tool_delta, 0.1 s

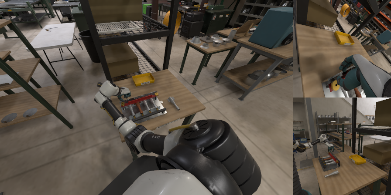R -168 583 529, 1 100 1, 47 -1 88, 22, tips 16 31 122, 23 67 124, 6 68 123, -10 40 65, -21 39 59. Base. Head -42 47. Camera 682, 0 73 68, 100 0 0

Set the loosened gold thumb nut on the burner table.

R498491499499500518487t500502499i500498500m500498500r500500500l500500500 B500500500
